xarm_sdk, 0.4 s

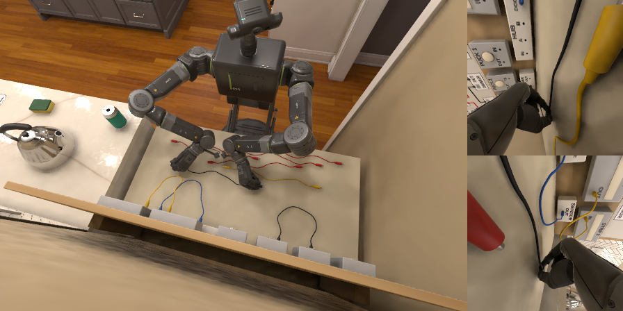R 467 -262 13, 1 -79 -62, 100 -5 8, 1, tips 13 34 125, 16 58 126, 6 44 72, -10 40 64, -21 39 58. L 477 142 15, 8 78 -62, -100 4 -7, 1, tips 14 -36 124, 16 -60 126, 6 -43 72, -9 -40 64, -21 -40 58. Base. Camera 783 148 1013, -39 -13 -91, -24 97 -4
right.set_servo_cartesian([466.9, -261.9, 13.0, 172.8, 51.5, 81.7])
right.set_gripper_position(11)
right.move_thumb(13.4, 34.3, 124.8)
right.move_index(16.0, 57.6, 126.5)
right.move_middle(6.4, 43.5, 72.1)
right.move_ring(-9.8, 40.3, 64.3)
right.move_little(-21.1, 39.0, 58.3)
left.set_servo_cartesian([477.3, 142.5, 14.9, -173.6, 51.7, -87.5])
left.set_gripper_position(7)
left.move_thumb(14.2, -35.7, 124.3)
left.move_index(15.8, -59.6, 125.7)
left.move_middle(6.3, -43.4, 72.2)
left.move_ring(-9.5, -40.4, 64.5)
left.move_little(-21.4, -39.6, 58.1)
base.move(0.0, 0.0, 0.0)

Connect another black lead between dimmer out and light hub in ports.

right.set_servo_cartesian([474.2, -245.6, 62.5, 165.7, 49.1, 82.9])
right.set_gripper_position(0)
right.move_thumb(15.1, 40.7, 122.9)
right.move_index(17.0, 51.6, 124.5)
right.move_middle(6.4, 43.5, 69.1)
right.move_ring(-9.7, 41.2, 60.8)
right.move_little(-20.9, 40.0, 54.8)
left.set_servo_cartesian([484.2, 146.1, 64.5, -176.2, 50.5, -98.5])
left.set_gripper_position(4)
left.move_thumb(14.2, -42.6, 123.3)
left.move_index(16.3, -54.6, 124.3)
left.move_middle(6.3, -43.4, 69.2)
left.move_ring(-9.5, -39.8, 62.2)
left.move_little(-21.4, -39.6, 56.1)
